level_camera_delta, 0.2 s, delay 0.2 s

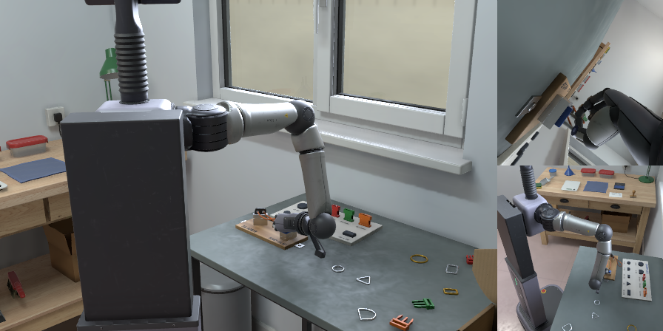R 92 682 1551, 5 30 95, -100 0 5, 0, tips 11 33 91, 16 43 93, 5 38 52, -8 36 47. Base. Camera 742, -1 31 95, 100 2 0

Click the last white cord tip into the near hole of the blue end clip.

R501502500500500500500t500497500i500503500m500500500r500500500 B500500500
